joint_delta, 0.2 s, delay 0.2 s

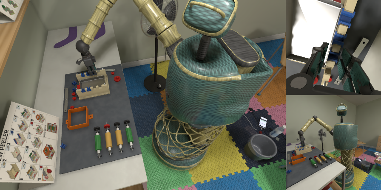R joints 146 41 10 111 -55 -50 26, 665 -400 102, -1 2 -100, 3 -100 -2, 35. Torso joints 553. Base. Camera 434 568 1012, -9 -58 -81, -98 20 -4

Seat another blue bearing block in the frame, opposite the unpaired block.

R529475527489546459522500 B500500500
